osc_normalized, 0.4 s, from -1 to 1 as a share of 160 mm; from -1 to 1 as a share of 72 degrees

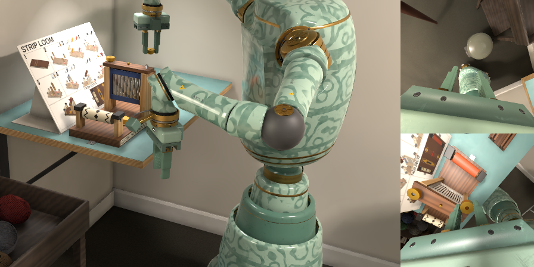R 413 -311 242, 0 -1 -100, -96 -29 0, 28. L 431 325 125, 0 0 -100, 26 -97 0, 43. Base. Camera 568 1489 741, -17 -90 -40, -98 16 7

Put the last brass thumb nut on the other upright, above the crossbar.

[0.090, 0.273, 0.048, 0.003, 0.006, 0.147, 1.00, 0.000, 0.000, 0.000, 0.000, 0.000, 0.000, 0.22, 0.000, 0.000, 0.000]
